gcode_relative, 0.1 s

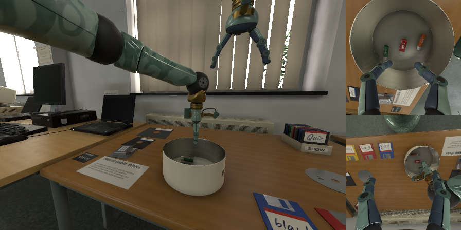R 413 -10 323, 0 0 -100, 0 100 0, 83, tips 0 -49 96, 0 49 97. L 480 83 116, 0 0 -100, -98 -18 0, 33, tips 0 22 96, 0 -22 96. Camera 126 32 252, 93 33 -16, 34 -94 0

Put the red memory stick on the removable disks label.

T2 G91 G1 X-1.3 Y0.6 Z-6.9 A0.0 B0.1 C-1.0 S33.3
